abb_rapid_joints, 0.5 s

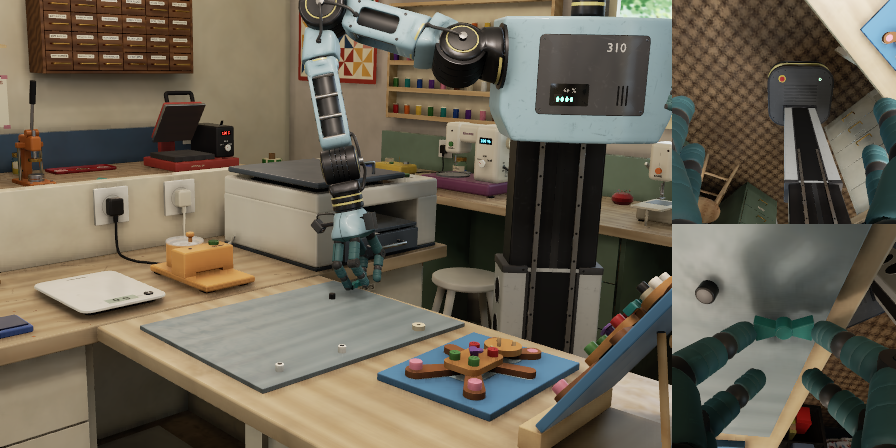R joints 37 119 -111 129 -97 12 32, 127 -406 42, 13 22 -97, -85 52 0, 35, tips 18 -25 131, 19 25 131, -19 21 130, -19 -21 130. L joints 110 39 -83 109 -69 103 -16, 396 111 400, 0 0 -100, 0 -100 0, 112, tips 19 66 131, 19 -66 131, -19 -66 131, -19 66 131. Torso joints 854. Base. Camera 1587 -414 455, -98 -3 -21, -3 100 2
T_ROB_R: MoveAbsJ [36.8,118.6,-111.4,129.3,-97.2,11.9,32.1], vmax, fine, tool0;
T_ROB_R: g_MoveTo 34.7;
T_ROB_R: Set_thumb [18.4,-25.4,131.1];
T_ROB_R: Set_index [18.6,25.5,130.8];
T_ROB_R: Set_middle [-18.6,20.6,129.8];
T_ROB_R: Set_ring [-18.6,-21.1,129.7];
T_ROB_L: MoveAbsJ [109.5,39.2,-82.8,109.3,-68.8,102.9,-16.4], vmax, fine, tool0;
T_ROB_L: g_MoveTo 111.7;
T_ROB_L: Set_thumb [18.6,66.1,131.0];
T_ROB_L: Set_index [18.6,-66.1,131.0];
T_ROB_L: Set_middle [-18.6,-66.1,131.0];
T_ROB_L: Set_ring [-18.6,66.2,131.0];
Set_torso [854.0];
Set_base [0.0,0.0,0.0];

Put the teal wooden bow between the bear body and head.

T_ROB_R: MoveAbsJ [40.3,111.2,-87.7,136.2,-96.0,39.3,28.4], vmax, fine, tool0;
T_ROB_R: g_MoveTo 19.5;
T_ROB_R: Set_thumb [18.4,-20.9,130.1];
T_ROB_R: Set_index [18.6,18.0,129.3];
T_ROB_R: Set_middle [-18.6,18.1,129.3];
T_ROB_R: Set_ring [-18.6,-18.6,129.2];
T_ROB_L: MoveAbsJ [109.6,39.0,-82.8,109.0,-68.7,102.9,-16.5], vmax, fine, tool0;
